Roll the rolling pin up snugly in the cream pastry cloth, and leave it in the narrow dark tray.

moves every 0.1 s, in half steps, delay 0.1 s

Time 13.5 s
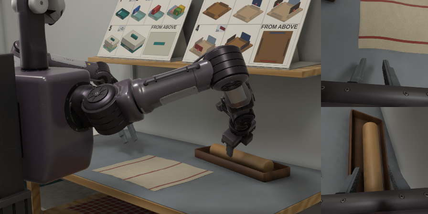C510 R560618677502569572574450545058e537538560 L470620721535585460426500433033e383537701

R500504500498500501500
R501510502496500505500
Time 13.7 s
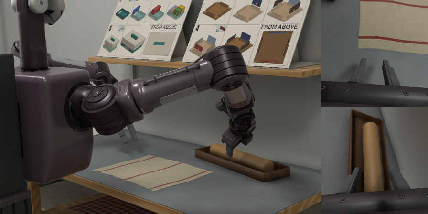C510 R560618677502570572574451546058e537538560 L470620721535585460426500433033e383537701

R504518502494500509500
R507524503493500512500
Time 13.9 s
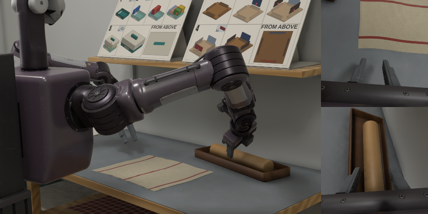C510 R561620678501571571575453546058e537538561 L470620721535585460426500433033e383537701

R506526506493500514500
R507526503493502514500
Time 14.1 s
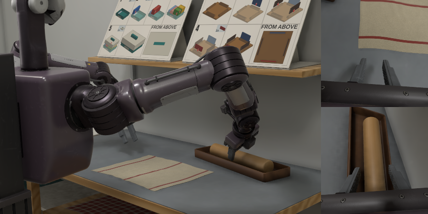C510 R562623678497573569577458548058e538538564 L470620721535585460426500433033e383537701

R504518502494500509500
R501510502496500505500
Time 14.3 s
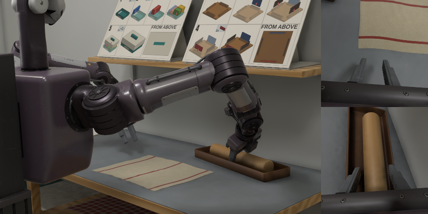C510 R563626679494574567580464548058e538540567 L470620721535585460426500433033e383537701

R500502500
R499500498498500501500
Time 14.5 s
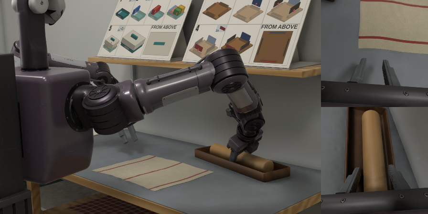C510 R563627679492575566580465549058e538540569 L470620721535585460426500433033e383537701

hold
R497498499500500500472
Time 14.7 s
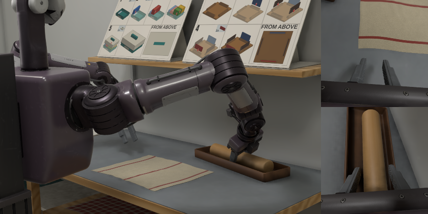C510 R563627679492575565580466549058e538540570 L470620721535585460426500433033e383537701

hold
R498498497
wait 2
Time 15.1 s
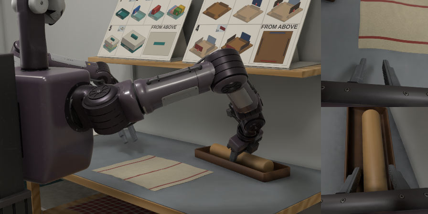C510 R563627679492575565580466549058e538540570 L470620721535585460426500433033e383537701

hold
R497498499
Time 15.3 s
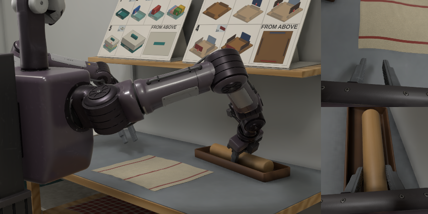C510 R563627679492575565580466549045e538540569 L470620721535585460426500433033e383537701

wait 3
R494490499502500496500
R492480495506500491500e496486493
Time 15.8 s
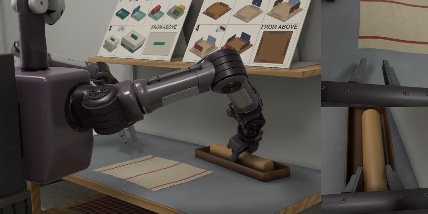C510 R563627679492575566580466549045e538540569 L470620721535585460426500433033e383537701

R488462493509500485500e492474481
R481452489511500481500e494476468
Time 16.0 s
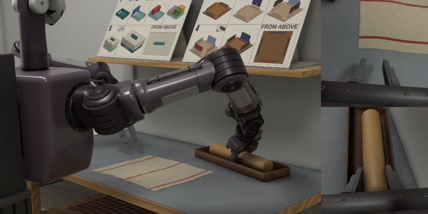C510 R562626679494574567579463548045e538539568 L471620721535585460425500433033e383537701

R465456480511500483500e494484458
R453472471508500490500e494492458
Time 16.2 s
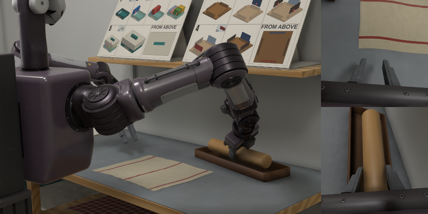C510 R561621678500572570576455547045e537536564 L470620721535585460425500433033e383537701

R438484471502498499500e496496464
R425490472496496505500
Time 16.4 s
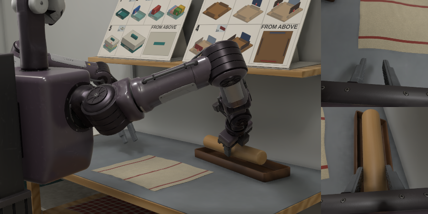C510 R554617674503570572574450545045e536535556 L470620721535585460425500433033e383537701

R409496480492494510500
R396500491489492517500
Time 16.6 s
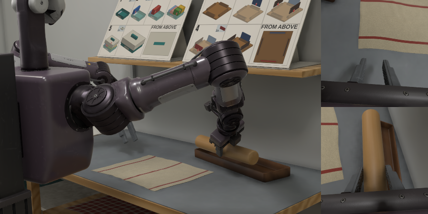C510 R545617671500571570575454547045e535534554 L470620721535585460425500433033e383537701

R391500497486492519500
R387502499484492520500
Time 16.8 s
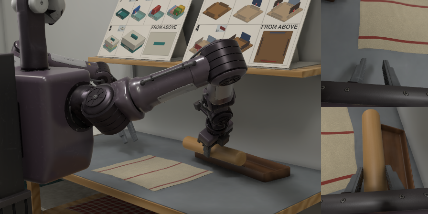C510 R537617671495573568576459550045e535533555 L470620721535585460425500433033e383537701

R389504498484492520500
R394504497487490520500
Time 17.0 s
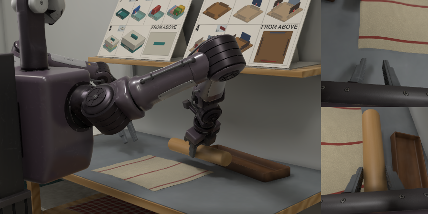C510 R524618671487577563577468555045e534531558 L470620721535585460426500433033e383537701

R400510496487490520500
R404516495486492519500
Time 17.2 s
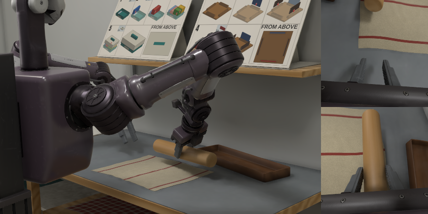C510 R513618671479579558577477559045e534529562 L470620721535585460426500433033e383537701

R411520498486492519500
R417524497486492519500
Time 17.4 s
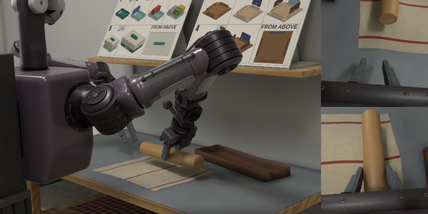C510 R502621671472580553577486562045e534529567 L470620721535585460426500433033e383537701

R438524497491494515500
R460520497495496510500
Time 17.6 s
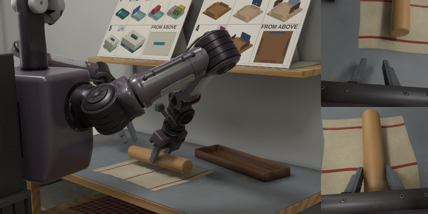C510 R491624671463580546575497566045e534530575 L470620721535585460426500433033e383537701

R482516498
R496508498
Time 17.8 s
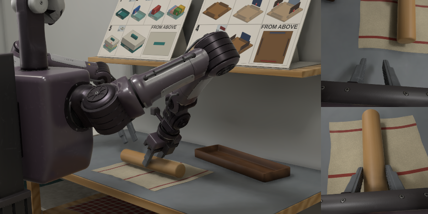C510 R488626671460580545575500567045e534531576 L470620721535585460426500433033e383537701

R501502497
hold
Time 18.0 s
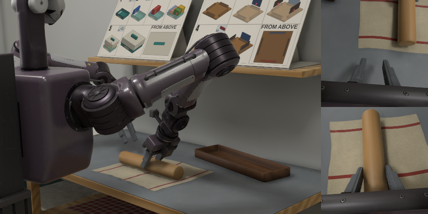C510 R488628671460580545575500567045e534531577 L470620721535585460426500433033e383537701

hold
hold
R499500498500500500513
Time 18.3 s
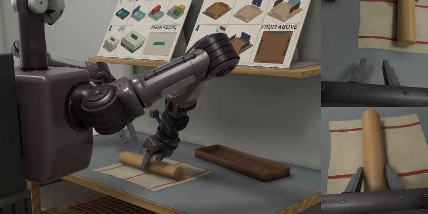C510 R488628671460580545575500567045e534531577 L470620721536585460426500433033e383537701

hold
hold
hold
